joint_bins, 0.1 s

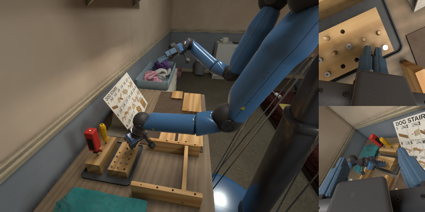R joints 23 10 109 76 -90 -26, 552 -182 436, 49 85 -21, 65 -51 -57, 86. L joints 2 12 70 13 -60 -32, 585 193 85, 38 -18 -91, -43 -90 0, 6. Torso joints 833. Base. Camera 254 707 681, 29 -80 -52, -94 -34 0

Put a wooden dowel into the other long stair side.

128 128 128 128 128 128 232 132 123 140 130 119 122 0 128 128 128 128
